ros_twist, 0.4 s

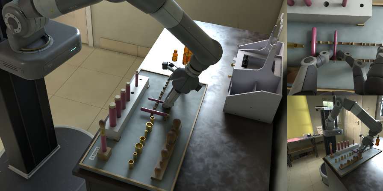R 524 201 37, -41 -10 -91, -17 98 -3, 11, tips 0 -18 176, 30 125 157, 0 16 178, -30 125 157. Base. Camera 893 -697 865, -36 68 -64, 87 49 3

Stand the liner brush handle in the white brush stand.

twist: {linear: {x: 0.000, y: 0.000, z: 0.000}, angular: {x: 0.00, y: 0.00, z: 0.00}}
gripper: {position: 0.000}
thumb: {thumb_x: 0.000, thumb_y: 0.006, thumb_z: 0.000}
index: {index_x: 0.000, index_y: 0.000, index_z: 0.000}
middle: {middle_x: 0.000, middle_y: -0.007, middle_z: 0.000}
ring: {ring_x: 0.000, ring_y: 0.000, ring_z: 0.000}
cmd_vel: {linear: {x: 0.000, y: 0.000}, angular: {z: 0.000}}
